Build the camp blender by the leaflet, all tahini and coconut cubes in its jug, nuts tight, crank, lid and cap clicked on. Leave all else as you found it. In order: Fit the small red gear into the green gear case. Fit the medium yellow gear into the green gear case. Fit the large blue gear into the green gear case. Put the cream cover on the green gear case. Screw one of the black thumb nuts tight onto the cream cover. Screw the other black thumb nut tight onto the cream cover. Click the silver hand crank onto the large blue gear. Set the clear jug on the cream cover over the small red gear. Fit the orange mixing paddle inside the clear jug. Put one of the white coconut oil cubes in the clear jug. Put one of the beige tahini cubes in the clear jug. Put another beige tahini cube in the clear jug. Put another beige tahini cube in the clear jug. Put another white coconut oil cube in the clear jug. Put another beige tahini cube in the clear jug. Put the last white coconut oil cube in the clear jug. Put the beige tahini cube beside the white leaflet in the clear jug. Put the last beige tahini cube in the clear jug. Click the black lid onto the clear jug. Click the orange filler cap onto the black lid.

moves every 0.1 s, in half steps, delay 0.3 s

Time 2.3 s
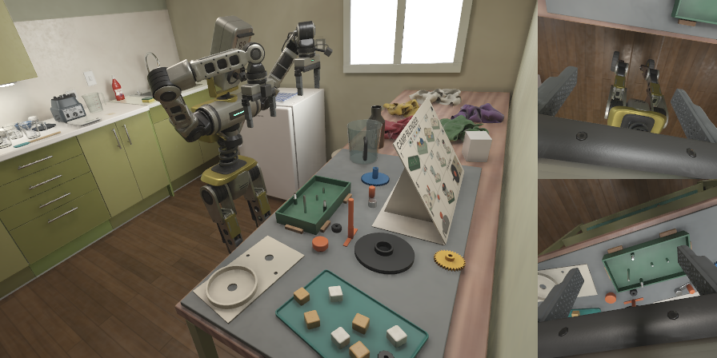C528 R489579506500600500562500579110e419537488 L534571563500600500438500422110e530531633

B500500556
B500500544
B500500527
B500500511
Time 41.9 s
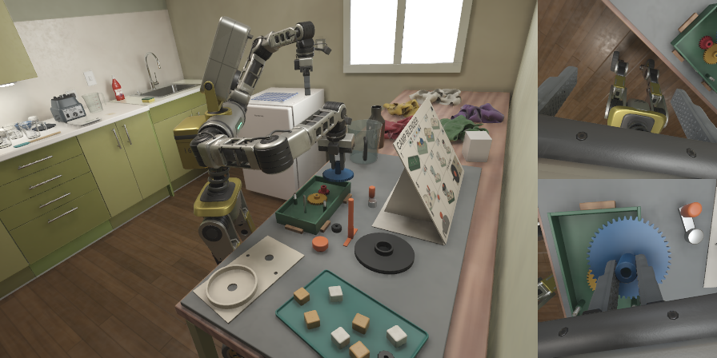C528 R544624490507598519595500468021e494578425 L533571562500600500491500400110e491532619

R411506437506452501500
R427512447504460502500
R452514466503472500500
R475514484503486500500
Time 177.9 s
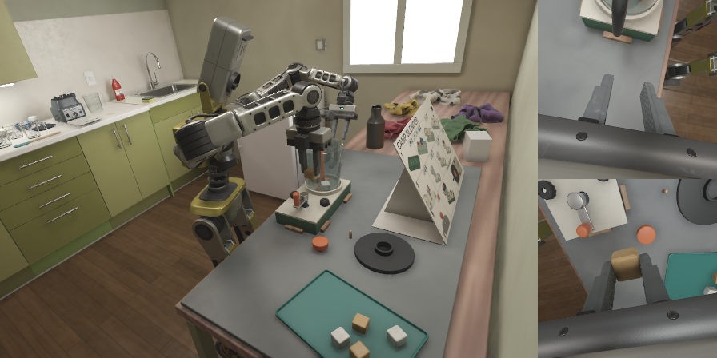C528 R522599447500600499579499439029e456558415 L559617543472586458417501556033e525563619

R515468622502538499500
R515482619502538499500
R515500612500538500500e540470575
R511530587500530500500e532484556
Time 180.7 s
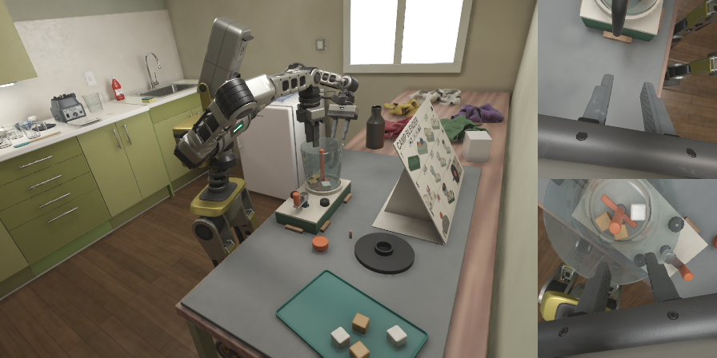C528 R529597492502600499531499405041e476543442 L559617543472586458417501556033e525563619

R507520377494526489500
R506530380494526489500
R506540382494526489500
R506544382496524488500
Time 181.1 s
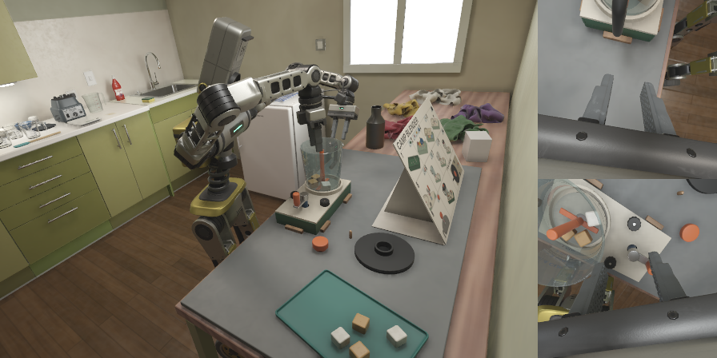C528 R530596471508600495516494402049e468544433 L559617543472586458417501556033e525563619

R506544382496524488500e456532456
R504544384496524488500e458532462
R506542382496524485500e461536465
R506544382497524487500e466552463
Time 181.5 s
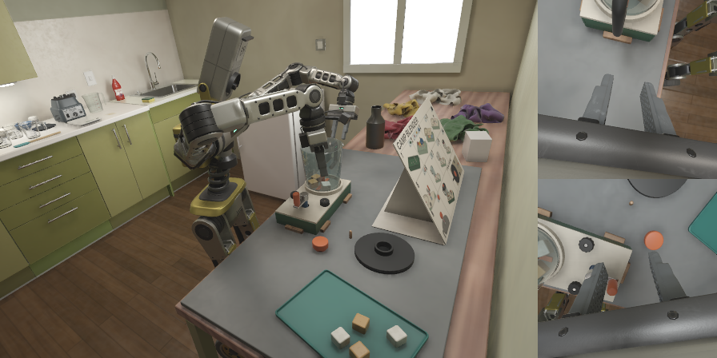C528 R531606442515598489494490401049e456552419 L559617543472586458417501556033e525563619

R506544382497524487500e472554466
R505548385497524487500e473544475
R505548385499522486500e477542480
R507548387499522486500e483548481
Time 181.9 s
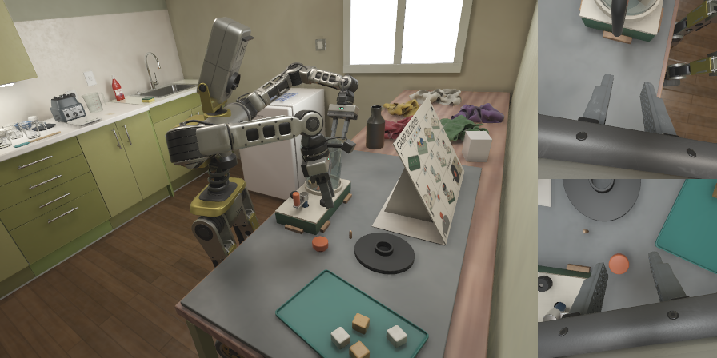C528 R532614419522596485478490403049e450559413 L559617543472586458417501556033e525563619

R505550388499524486500
R505554388499522486500
R506556390499522486500
R507556394501520484500
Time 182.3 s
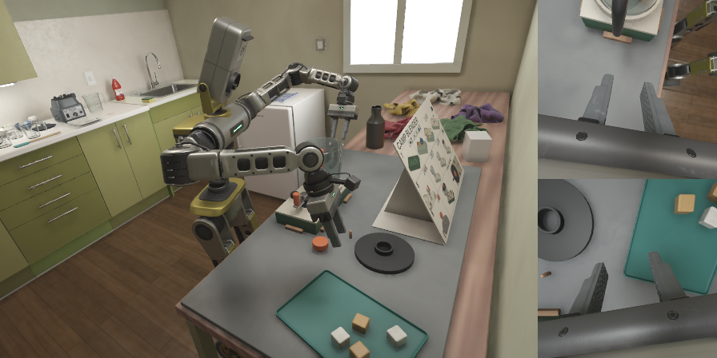C528 R533625394528594480460493408049e446569408 L559617543472586458417501556033e525563619

R505556411499516486500
R505554434499514488500
R505542464
R505528486500502497500
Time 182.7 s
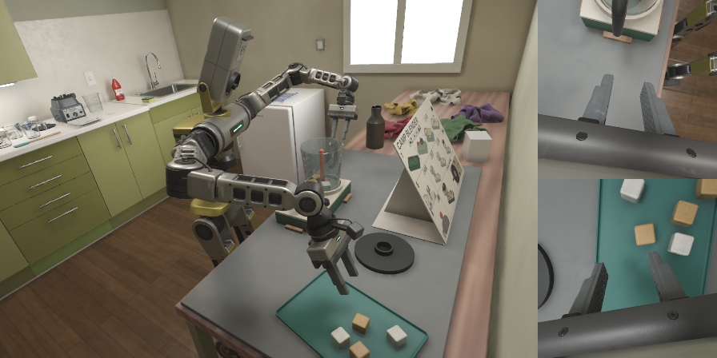C528 R534637371535591476446498416049e446577406 L559617543472586458417501556033e525563619

R502512496
hold
R501500502
hold
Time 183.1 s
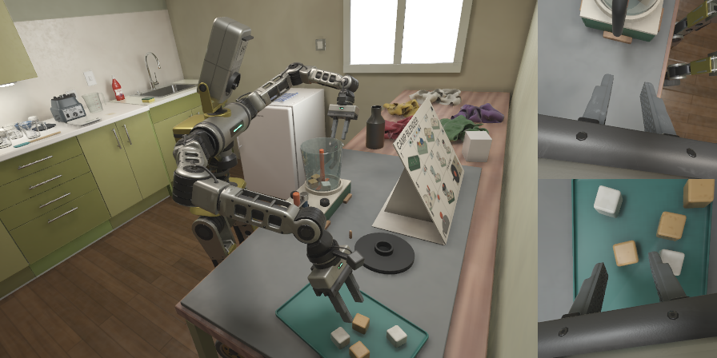C528 R534645363537589474442500419049e449582406 L559617543472586458417501556033e525563619

R501502502500500500497
R504510499
R509520496500498500497
R515528493
R517532492500498500497
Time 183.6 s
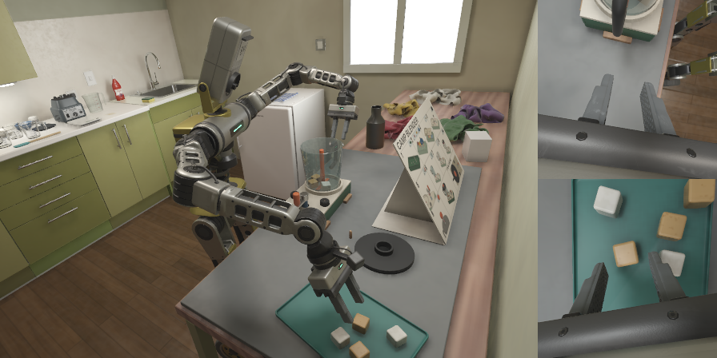C528 R534646364537589474442500419046e449582406 L559617543472586458417501556033e525563619

R512530493500500500500
R508520494500500500497
R505510496
R502502499499500498497
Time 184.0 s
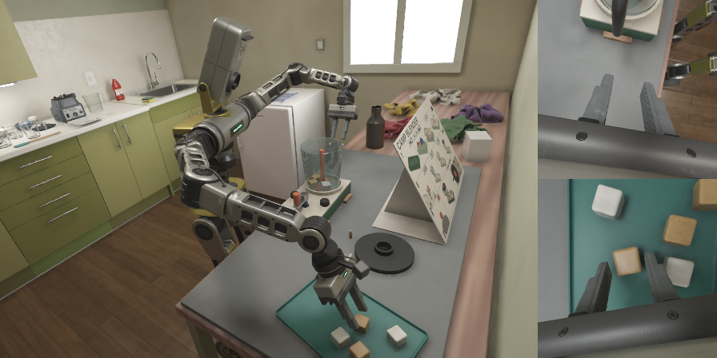C528 R537652362537589474443500418040e455586408 L559617543472586458417501556033e525563619

hold
R499500498500500500497
hold
R500500500500500500497
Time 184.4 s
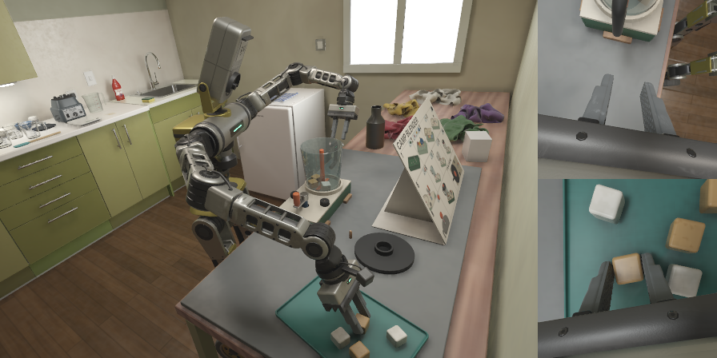C528 R538654362537589474443500418034e456587408 L559617543472586458417501556033e525563619

hold
hold
R500488500500500500497
R501472502
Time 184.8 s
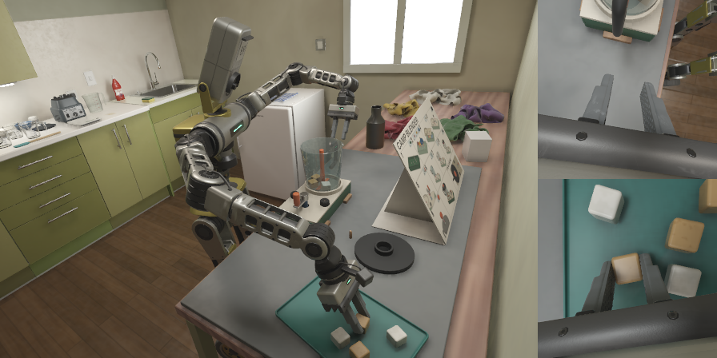C528 R538654361537589474443500418030e456587408 L559617543472586458417501556033e525563619

R501450514501498502500
R502436529501498504500e487464500
R504432558500496507500e486454501
R505434582502494509500
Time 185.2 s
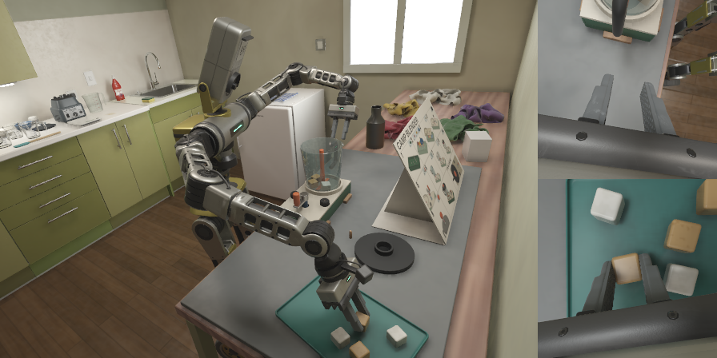C528 R538651361538589474443500418029e455586408 L559617543472586458417501556033e525563619

R505438599503492510500
R507444608504490512500
R508446612504490512500
R509446614504490512500
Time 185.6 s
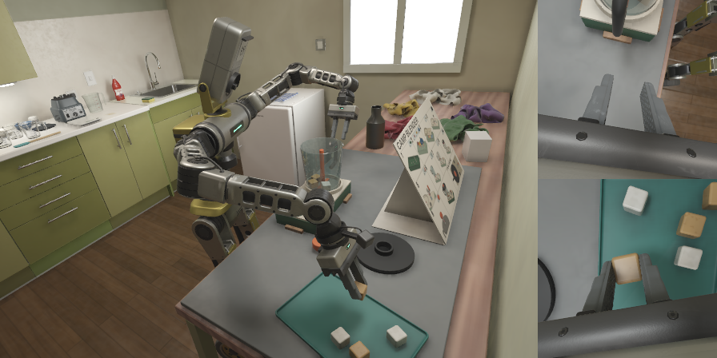C528 R539637373534591476446498416029e452577408 L559617543472586458417501556033e525563619

R507448615504490512500e522462519
R507450615506490511500e528458524
R507452615506490511500
R509454617504490512500
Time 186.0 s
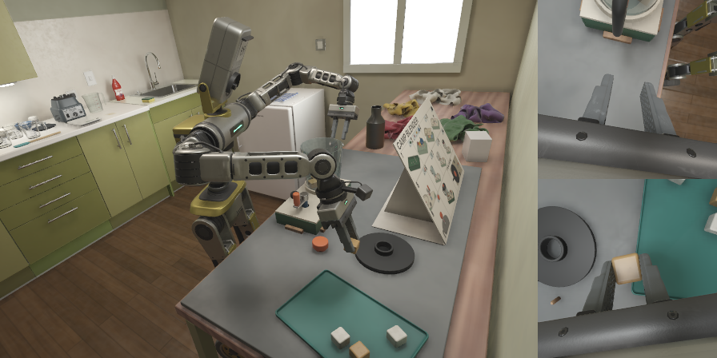C528 R541623400527594480453495412029e454568411 L559617543472586458417501556033e525563619

R509456617504490512500
R507456618506490511500
R506456616506488511500
R506456616506488511500e546466550
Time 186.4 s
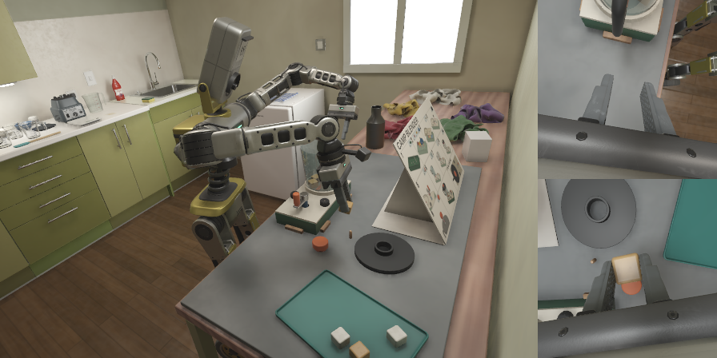C528 R542613425521597485460494409029e462560417 L559617543472586458417501556033e525563619

R507458618507490512500e546466558
R507458618506490511500e547470562
R509458617507490510500e547476565
R509460617507488510500
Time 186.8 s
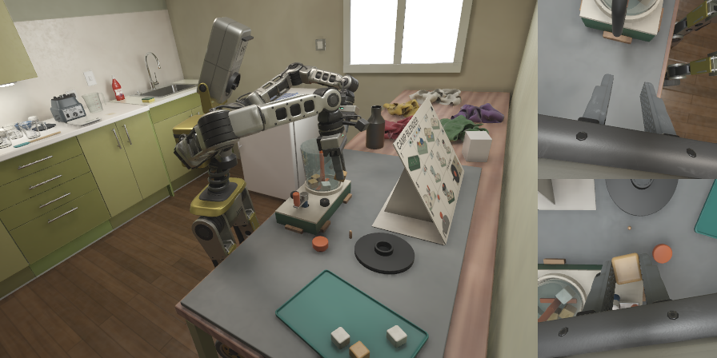C528 R543605447515598490467495406029e469554425 L559617543472586458417501556033e525563619

R507472618506488511500
R506486616506490511500
R506512601506492508500
R505538579505492506500
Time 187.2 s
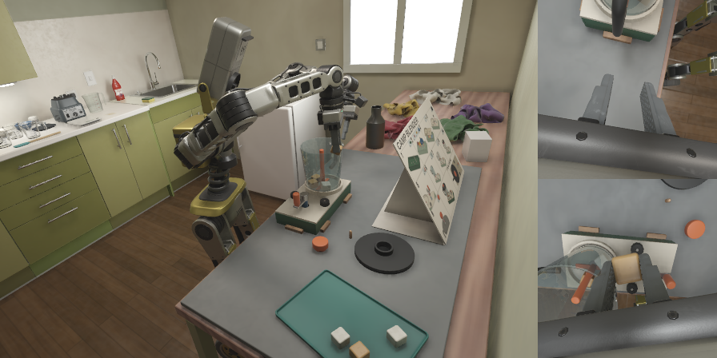C528 R545596473507600495475497403029e479549439 L559617543472586458417501556033e525563619

R504568548
R501588522503498500500
R499598506
R500592500e512530489
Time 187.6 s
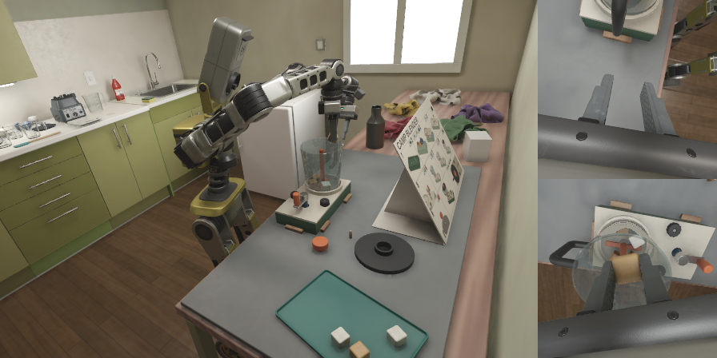C528 R546599496500600499482499402029e490552453 L559617543472586458417501556033e525563619

R502570499
R500544500
R500520500
R500506500500500500511
